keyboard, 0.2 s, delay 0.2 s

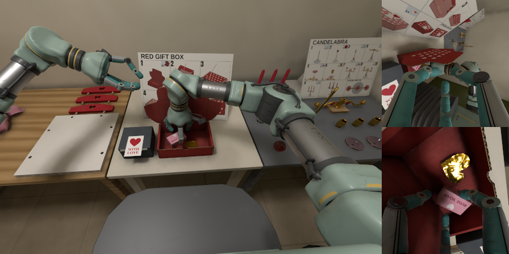R -45 504 408, -3 100 4, -80 0 -59, 64, tips 0 -40 147, 35 20 146, -35 20 146. L -178 286 444, 86 50 9, 38 -76 53, 27, tips 0 22 147, 18 -11 146, -18 -11 146. Base. Camera 561, 0 76 66, 100 0 0

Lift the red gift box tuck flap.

R> d32 r34 s3 k1 e1 j10 x30 thumb 0 3 0 index -4 -2 0 middle 4 -2 0 L> d1
